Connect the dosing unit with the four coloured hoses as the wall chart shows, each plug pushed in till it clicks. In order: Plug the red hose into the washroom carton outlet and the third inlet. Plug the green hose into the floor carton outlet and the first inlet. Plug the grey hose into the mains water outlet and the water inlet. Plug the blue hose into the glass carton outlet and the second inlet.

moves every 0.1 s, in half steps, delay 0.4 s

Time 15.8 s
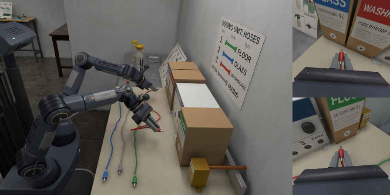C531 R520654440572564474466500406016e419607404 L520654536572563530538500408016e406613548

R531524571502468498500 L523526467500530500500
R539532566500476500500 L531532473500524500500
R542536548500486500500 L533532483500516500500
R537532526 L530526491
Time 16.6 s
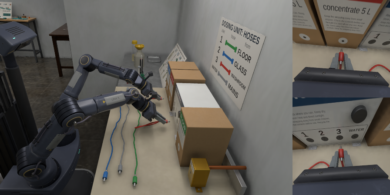C531 R533664465577564503504500400016e431615410 L529664525578563503504500400016e412620554

hold
hold
R508488496500502500500 L508488498500498498500
R518480495 L516480497498496498500
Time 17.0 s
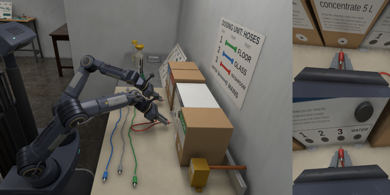C531 R534665465577563503504500400016e432616410 L530664524578563503504500400016e413620554

R524482495500502500500 L522482497
R524488497 L522488497
R520492499 L520494499
R516496501500500500500 L516496499
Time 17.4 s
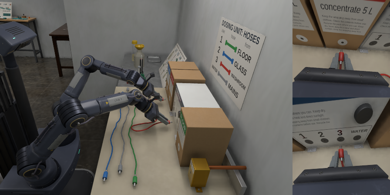C531 R536663465577564502503500400016e433617411 L532663524578562504505500400016e414621553

R516496499 L516496501
R518498499 L518498499
R520500499 L520498499
R522500499 L520498499
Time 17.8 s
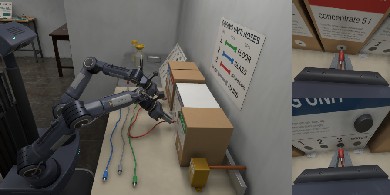C531 R540662465577564502502500400016e435619413 L536661524578562504506499400016e418623552

R518500499 L518498499
hold
hold
R520500499
